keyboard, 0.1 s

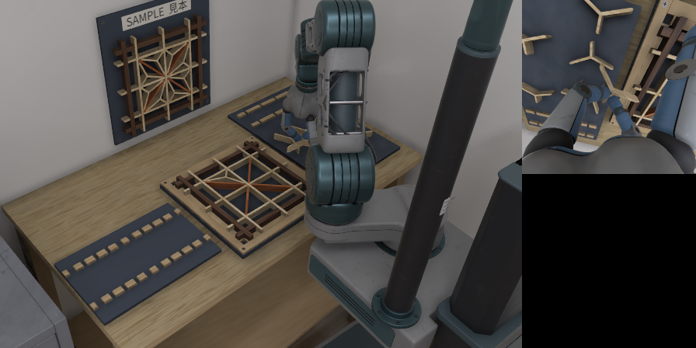R 145 874 1203, 1 100 9, -97 3 -22, 0, tips 0 -10 157, 129 0 133, 0 9 157, -126 0 136. Base. Camera 1759, 3 64 77, 100 -5 0

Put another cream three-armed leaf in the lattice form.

> a13 s18 i1 e3
